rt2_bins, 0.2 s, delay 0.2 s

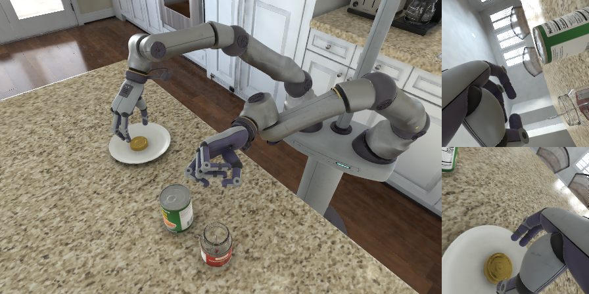R 637 -486 76, 0 0 -100, 99 11 0, 72, tips 16 7 137, 27 95 138, 5 96 138, -11 31 88. L 740 -91 182, 76 59 -25, -64 75 -19, 7, tips 17 -31 113, 25 -72 114, 5 -37 99, -11 -31 88. Camera 1035 133 666, -58 -42 -70, -59 81 1

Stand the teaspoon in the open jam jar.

1 128 128 128 128 128 128 81 128 128 128 128 128 128 128 128 128 128 128 128 128 128 128 128 128 128 238 128 128 128 128 128 128 128 128 128 128 128 128
